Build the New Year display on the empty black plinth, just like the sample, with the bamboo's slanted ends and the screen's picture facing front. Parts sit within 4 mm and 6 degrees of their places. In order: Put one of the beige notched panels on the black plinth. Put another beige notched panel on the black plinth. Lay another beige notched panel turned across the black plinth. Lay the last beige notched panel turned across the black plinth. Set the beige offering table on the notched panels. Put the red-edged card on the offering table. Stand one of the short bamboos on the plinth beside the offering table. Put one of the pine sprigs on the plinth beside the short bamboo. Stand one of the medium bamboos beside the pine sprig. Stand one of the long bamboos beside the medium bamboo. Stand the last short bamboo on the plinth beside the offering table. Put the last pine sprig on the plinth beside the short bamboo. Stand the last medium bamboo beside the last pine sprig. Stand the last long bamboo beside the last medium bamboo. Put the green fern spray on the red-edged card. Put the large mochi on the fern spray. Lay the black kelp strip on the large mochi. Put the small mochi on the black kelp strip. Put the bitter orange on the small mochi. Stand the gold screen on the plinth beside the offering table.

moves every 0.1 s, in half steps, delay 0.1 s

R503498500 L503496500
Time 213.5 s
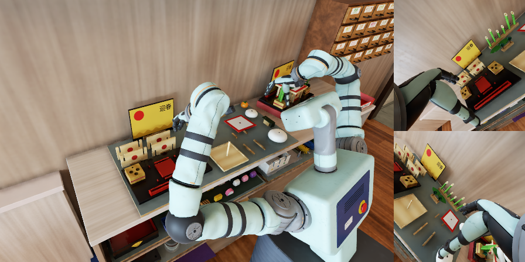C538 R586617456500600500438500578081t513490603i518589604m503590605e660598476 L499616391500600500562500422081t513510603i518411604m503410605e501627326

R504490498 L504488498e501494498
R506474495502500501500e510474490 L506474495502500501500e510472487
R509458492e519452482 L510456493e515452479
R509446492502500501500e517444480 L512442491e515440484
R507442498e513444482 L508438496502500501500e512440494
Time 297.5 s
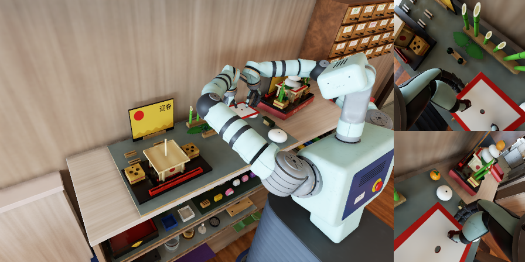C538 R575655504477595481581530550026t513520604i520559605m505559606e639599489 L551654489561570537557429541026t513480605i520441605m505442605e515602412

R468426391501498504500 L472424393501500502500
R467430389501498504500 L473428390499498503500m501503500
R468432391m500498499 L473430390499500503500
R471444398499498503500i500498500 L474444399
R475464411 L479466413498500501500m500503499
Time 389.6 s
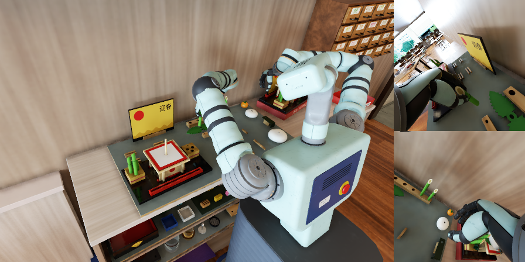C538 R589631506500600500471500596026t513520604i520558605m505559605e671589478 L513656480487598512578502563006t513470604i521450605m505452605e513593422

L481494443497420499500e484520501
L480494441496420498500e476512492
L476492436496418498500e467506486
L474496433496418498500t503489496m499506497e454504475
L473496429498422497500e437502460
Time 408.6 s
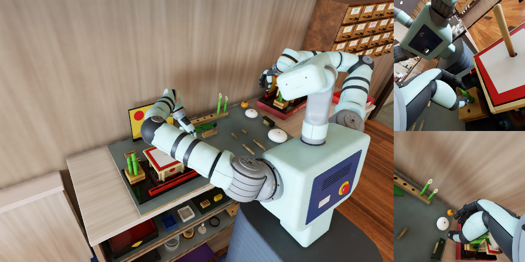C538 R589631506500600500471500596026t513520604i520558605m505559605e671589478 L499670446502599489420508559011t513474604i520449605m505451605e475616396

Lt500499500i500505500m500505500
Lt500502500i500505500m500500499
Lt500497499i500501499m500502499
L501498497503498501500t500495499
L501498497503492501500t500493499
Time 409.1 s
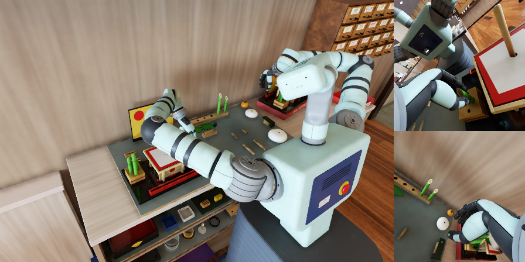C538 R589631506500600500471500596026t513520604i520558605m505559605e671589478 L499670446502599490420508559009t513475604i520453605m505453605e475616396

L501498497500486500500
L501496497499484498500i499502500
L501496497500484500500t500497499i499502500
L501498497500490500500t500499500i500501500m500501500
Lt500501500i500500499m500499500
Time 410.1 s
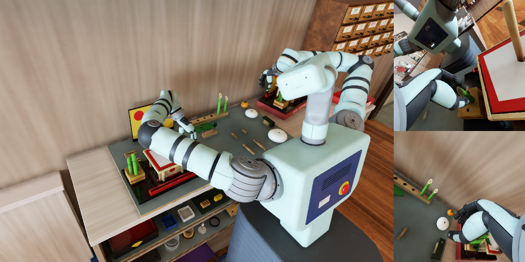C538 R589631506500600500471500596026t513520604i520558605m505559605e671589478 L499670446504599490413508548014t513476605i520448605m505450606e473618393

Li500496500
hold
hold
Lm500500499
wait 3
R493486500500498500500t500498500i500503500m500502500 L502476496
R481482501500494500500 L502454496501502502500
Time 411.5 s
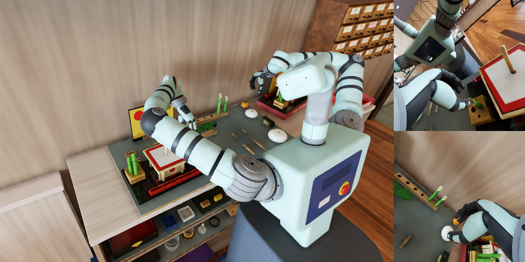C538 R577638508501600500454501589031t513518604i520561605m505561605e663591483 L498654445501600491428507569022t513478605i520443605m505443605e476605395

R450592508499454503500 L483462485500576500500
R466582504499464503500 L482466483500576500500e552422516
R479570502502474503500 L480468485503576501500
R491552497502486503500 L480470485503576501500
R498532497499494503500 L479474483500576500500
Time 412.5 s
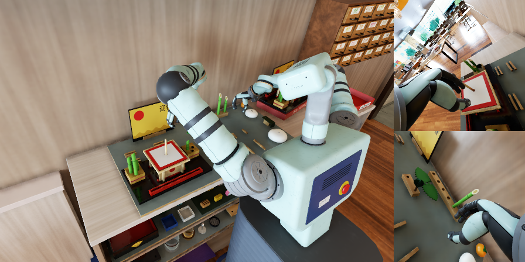C538 R564666511500600500423500564031t513518604i520561605m505561605e655605491 L486639439495600499559503580022t513478605i520443605m505443605e490574388

L477480484499574498500
L477480484501574497500
L474478484501574497500
L473478482499574498500
R501496497 L472478480499574498500
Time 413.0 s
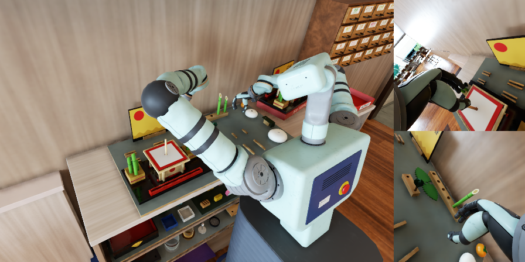C538 R564666511500600500423500564031t513518604i520561605m505561605e655605491 L479633435498600502598502521022t513478605i520443605m505443605e483573369

L468478481499574498500
L465478480499570498500
L465486477500562500500
L465494477500552500500e480558441
L477508484498534501500
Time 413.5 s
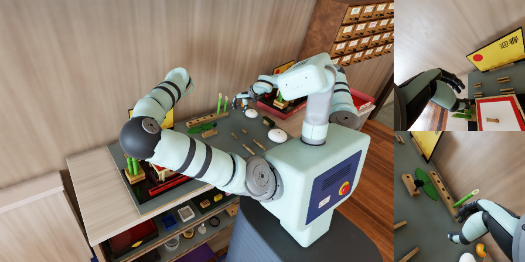C538 R564666511500600500423500564031t513518604i520561605m505561605e655605491 L470629430500600501589501454022t513478605i520443605m505443605e476583345

L489518491498520501500
L498512497
hold
hold
hold
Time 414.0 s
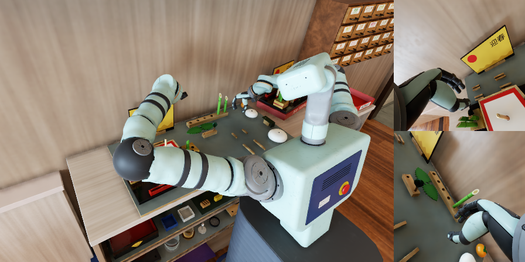C538 R564666511500600500423500564031t513518604i520561605m505561605e655605491 L466632428500600500579500439022t513478605i520443605m505443605e474590339

hold
hold
R503498501
R504498499
hold
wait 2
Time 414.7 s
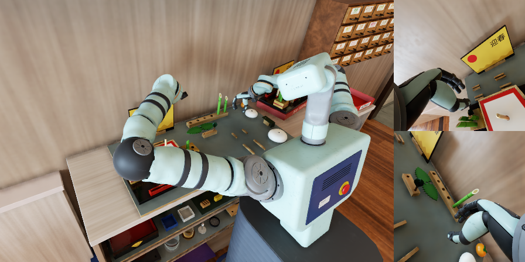C538 R564666511500600500423500564031t513518604i520561605m505561605e655605491 L466632428500600500579500439022t513478605i520443605m505443605e474590339

B500504500
B500515500
B500530500
B500543500
B501551500
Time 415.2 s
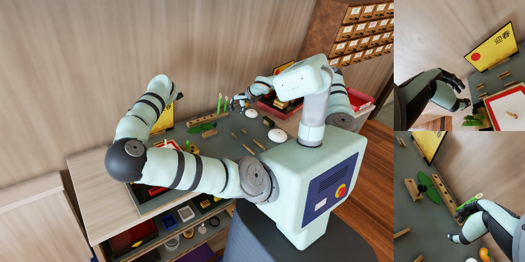C538 R558667507499600499423500564031t513518604i520561605m505561605e649605487 L460631424499600499579500439022t513478605i520443605m505443605e468590335

B501554500
B500551501
R508498504500500500500 L509494503 B500541501
B500528500
B500513500
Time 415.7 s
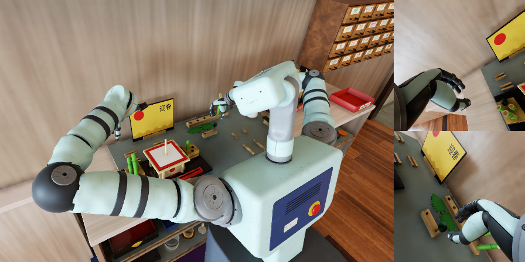C538 R533666492501600500423500564031t513518604i520561605m505561605e626605473 L435632409500600500579500439022t513478605i520443605m505443605e445590321

hold
hold
hold
R496496493
hold
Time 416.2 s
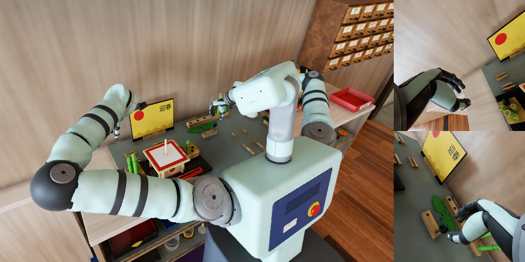C538 R533667492500600500423500564031t513518604i520561605m505561605e624605471 L435631409499600500579500439022t513478605i520443605m505443605e442590319

hold
hold
hold
E493503
E471513
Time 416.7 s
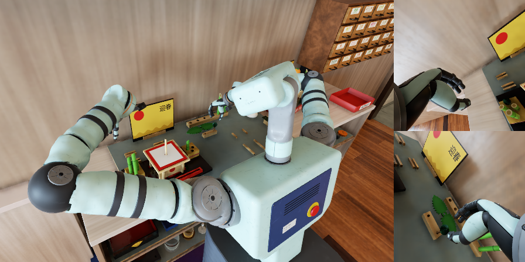C538 R533666491500600500423500564031t513518604i520561605m505561605e623605471 L435632408500600500579500439022t513478605i520443605m505443605e442590319

E441527
E417537
E412539
E430531
hold
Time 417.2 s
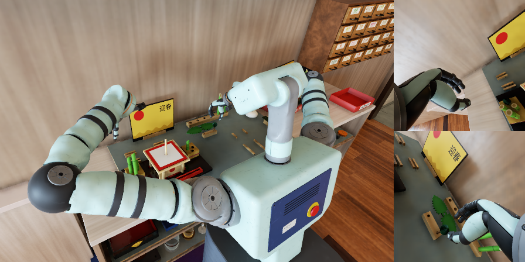C538 R533666491500600500423500564031t513518604i520561605m505561605e623605471 L434632408500600500579500439022t513478605i520443605m505443605e442590319

hold
hold
hold
hold
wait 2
R501480498
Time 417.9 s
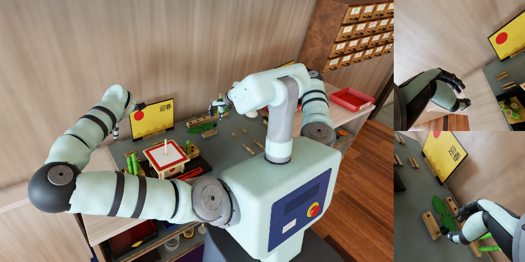C538 R533666491500600500423500564031t513518604i520561605m505561605e623605471 L434632408500600500579500439022t513478605i520443605m505443605e442590319

R501468498
R503488499
R504514500
R503528499
R503528499
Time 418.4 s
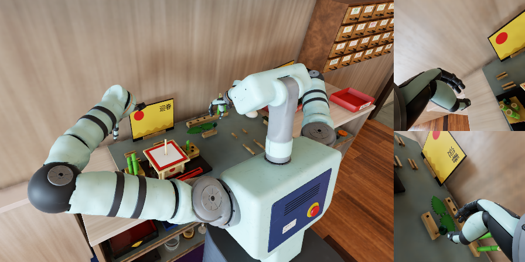C538 R533666491500600500423500564031t513518604i520561605m505561605e624605471 L434632408500600500579500439022t513478605i520443605m505443605e442590319

R501516498
R502506497
hold
hold
hold
R501510498500508500500
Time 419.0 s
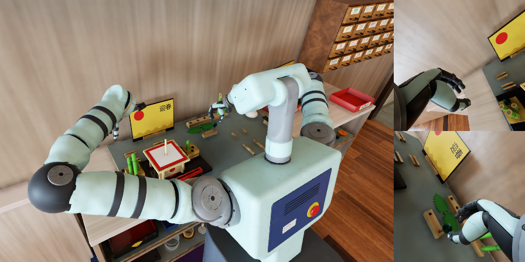C538 R533669491500600500423500564031t513518604i520561605m505561605e623607472 L434632408500600500579500439022t513478605i520443605m505443605e442590319

R499526497502514501500
R499538497502512501500
R502544497500508500500
R502536497500504500500
R501522498
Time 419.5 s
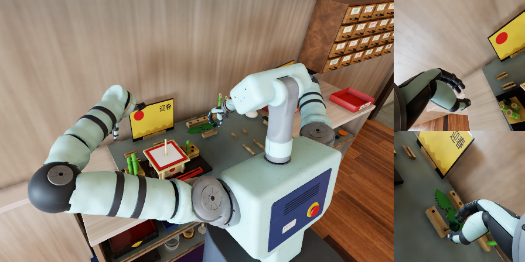C538 R533678491500600500429500570031t513518604i520561605m505561605e621611473 L434632408500600500579500439022t513478605i520443605m505443605e442590319

R501510498
hold
hold
Rt500503500i500498500m500497500
Rt500505500i500496500m500495500
Ri500496500m500495500
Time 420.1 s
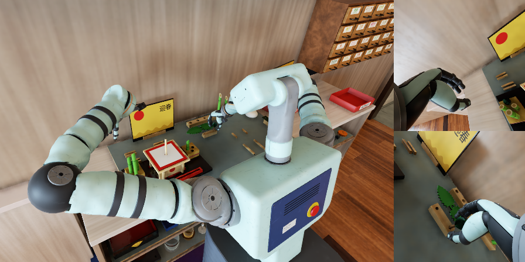C538 R533681491500600500429500571030t513518604i520561605m505561605e620613474 L434632408500600500579500439022t513478605i520443605m505443605e442590319

Rt500504500i500496500m500495500
Rt500504500i500496500m500495500
Ri500496500m500495500
Rt500503500i500496500m500495500
Rt500504500i500496500m500495500
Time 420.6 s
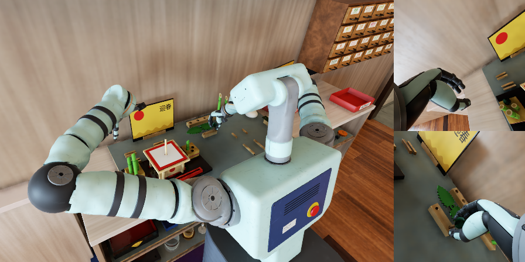C538 R533681491500600500429500571017t513525604i520555605m505553605e620613474 L434632408500600500579500439022t513478605i520443605m505443605e442590319

Rt500504500i500496500m500495500
Rt500504500i500495500m500495500
Rt500504500i500495500m500495500
Rt500504500i500495500m500495500
Rt500504500i500495500
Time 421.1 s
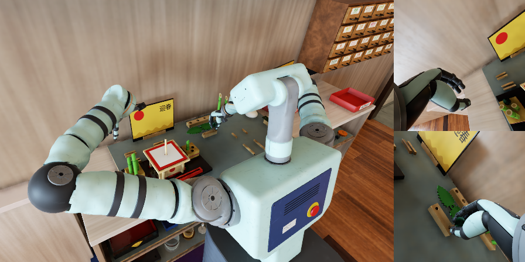C538 R533681491500600500429500571005t513530604i520549605m505546606e620613474 L434632408500600500579500439022t513478605i520443605m505443605e442590319

Rt500504500i500495500
Rt500502499i499499499m500499499
Rt501506497i498497498m500497498
Rt501510496i498496497m500496497
hold
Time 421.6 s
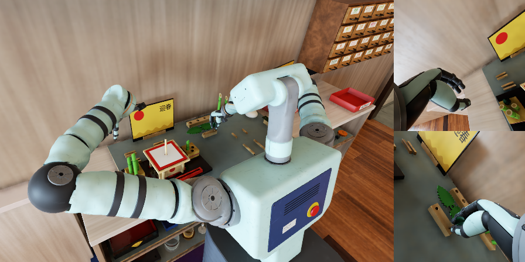C538 R533681491500600500429500571000t513532604i520546605m505542605e620613474 L434632408500600500579500439022t513478605i520443605m505443605e442590319

R503494499t501507498i499496499
R503484499m499498499
R501476498t501503499i499497499m500499500
R501472498
R501472498
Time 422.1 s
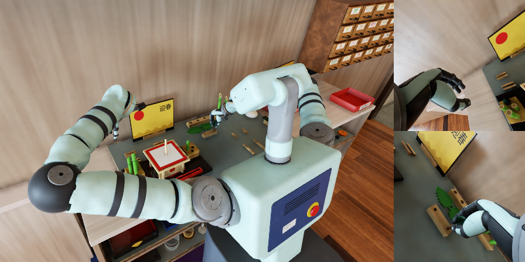C538 R533679491500600500429500571000t513534604i520546605m505541604e621611473 L434632408500600500579500439022t513478605i520443605m505443605e442590319

R501482498
R503492499
hold
hold
hold
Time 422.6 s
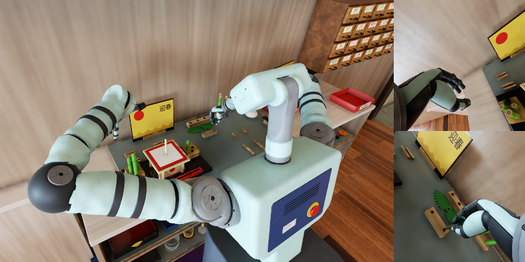C538 R533675491500600500429500571000t513534604i520546605m506541604e621610473 L434632408500600500579500439022t513478605i520443605m505443605e442590319

R497480494
R492464486500498500500
R479458469500492500500
R461458447500488500500
R443464427500482500500
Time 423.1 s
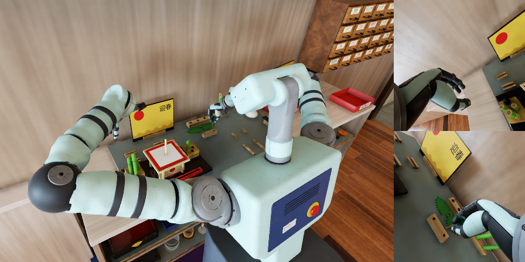C538 R529668486500600501427500568000t513534604i520546605m506541604e620607472 L435632408500600500579500439022t513478605i520443605m505443605e442590319

R430472410499474502500
R425480403499472502500
R427484404499472502500t500505498
R436486416499476502500t500506498i500496499
R448494430500484500500m499498499
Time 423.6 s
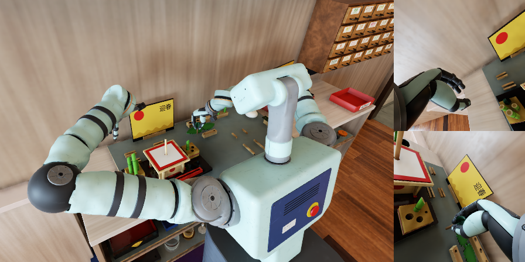C538 R509663462499600500413499549000t513534603i520546605m506541604e602604473 L434632408500600500579500439022t513478605i520443605m505443605e442590319

R461506447499490502500i499496499
R476516465499494502500t500505499i499497499m499499500
R489524482499496502500t501503499
R497526494
R501516498t501504499
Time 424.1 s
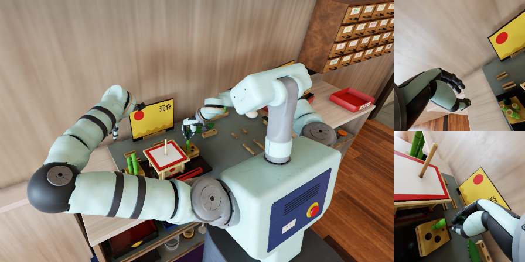C538 R500667452499600500409499542000t512534603i520545605m505540605e589606471 L434632408500600500579500439022t513478605i520443605m505443605e442590319

R504506500
hold
hold
Rt501505499i499496499
Rt501505498
Rt501506498
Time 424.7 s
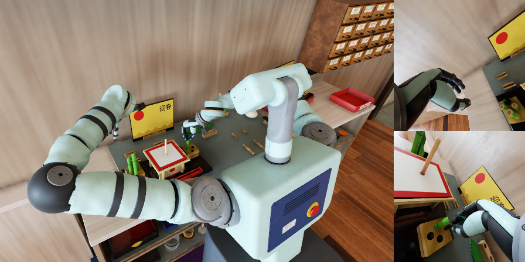C538 R500669452499600500409499542000t512534604i520545605m505540605e589607472 L434632408500600500579500439022t513478605i520443605m505443605e442590319

Ri499495498m500498499
hold
R504498498
R505498496
Rt502507498
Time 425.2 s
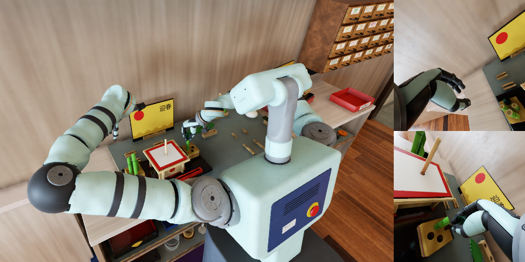C538 R500669451499600500409499542000t512535604i520545605m505540604e589607472 L434632408500600500579500439022t513478605i520443605m505443605e442590319

hold
R503500499
R503502499
R501504498
R501506498t501506498i498495498m500497498
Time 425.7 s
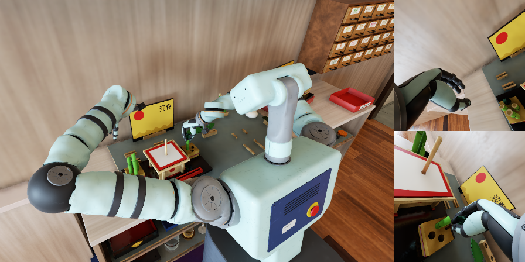C538 R500670451499600500409499542000t513535604i520545605m505540604e589608472 L434632408500600500579500439022t513478605i520443605m505443605e442590319

R503508499
R503506499
R503506499m500498499
R503506499498500499500
R503506499t500506498
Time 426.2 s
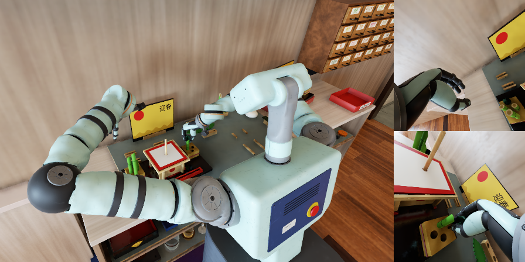C538 R500672451499600499409499542000t513535604i520545605m505540604e588609472 L434632408500600500579500439022t513478605i520443605m505443605e442590319

R502506501
R502506501
R503506499
R503506499498500499500
R503506499
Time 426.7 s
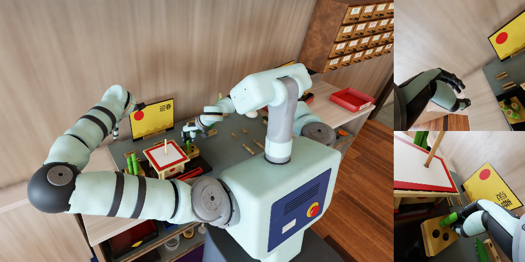C538 R500675451500600499409500542000t513535604i520545605m505539604e588611472 L434632408500600500579500439022t513478605i520443605m505443605e442590319

R503508499
R503506499
R503502499
R503500499
hold
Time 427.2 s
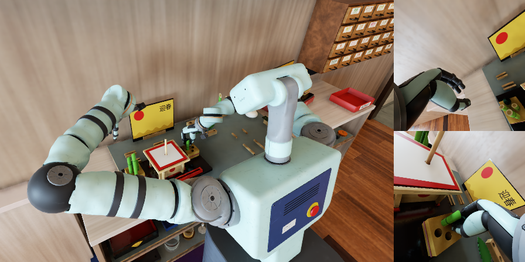C538 R500677451500600498409501542000t513535604i520545605m505539604e587612472 L434632408500600500579500439022t513478605i520443605m505443605e442590319

Rm500497498
hold
hold
Rt500503499i500498499m500499499
Rt499500500i500499500m500500501
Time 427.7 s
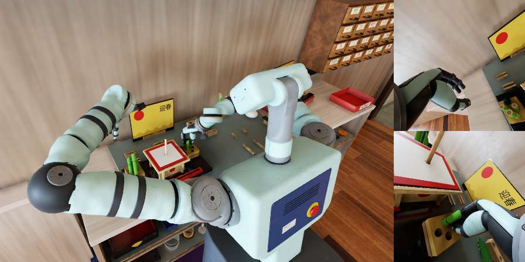C538 R500677451500600498409501542000t513535604i520545605m505539604e587612472 L434632408500600500579500439022t513478605i520443605m505443605e442590319

Rt500499500i500501500m500501500
Rt500498500i500502500m500502500
Rt500498500i500502500m500503500
Rt500497500i500503500m500504500
Rt500491500i500509500m501515501
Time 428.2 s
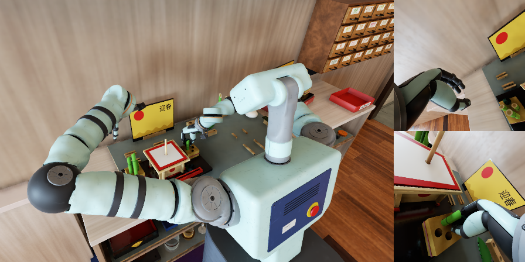C538 R500677451500600498409501542000t513532604i520548605m505541604e587612472 L434632408500600500579500439022t513478605i520443605m505443605e442590319

Rt500486500i500516499m500522500
Rt500489501i500513500m500523500
Ri500506500m499510500
Rm500500501
Rt500499500
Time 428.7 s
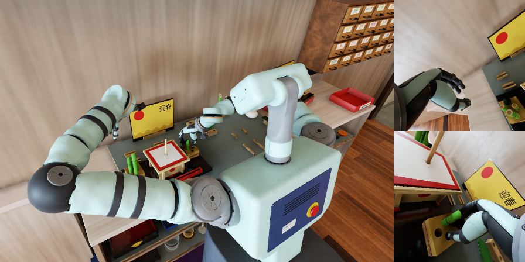C538 R500677451500600498409501542031t512519605i520562605m505564604e587612472 L434632408500600500579500439022t513478605i520443605m505443605e442590319

R503486499
R503466499
R504446500t500503500i500496500m500496500
R505432503
R511434513500502500500t500501500i500501500m500499500
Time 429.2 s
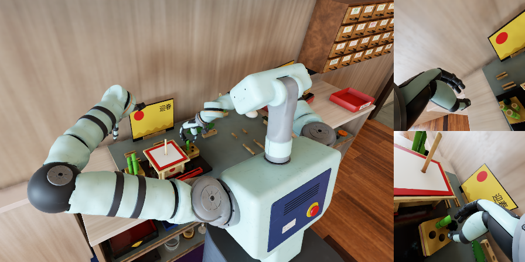C538 R500669452500600498409501542027t512520605i520559605m506559605e588608472 L434632408500600500579500439022t513478605i520443605m505443605e442590319

R520442530500506500500t501505499i500499500m500498499
R533452554500508500500t500501500m500499500
R550460580500512500500t500503499i500499500
R561468598500518500500t500505499i499498500m500497500
R564476605503522499500t500499500i500499500m500500501
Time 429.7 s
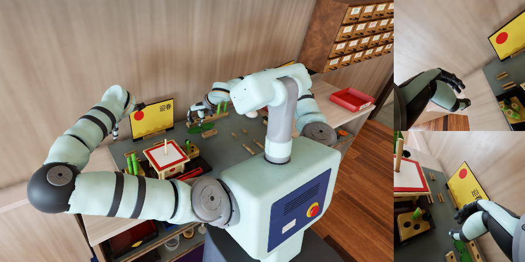C538 R509655467500600498413501549021t513524604i520558605m506557605e600601472 L434632408500600500579500439022t513478605i520443605m505443605e442590319

R564480605503526499500m500501500
R563480606501528498500m500501500
R565480607501528498500
R566480606503528499500
R564480605503526499500
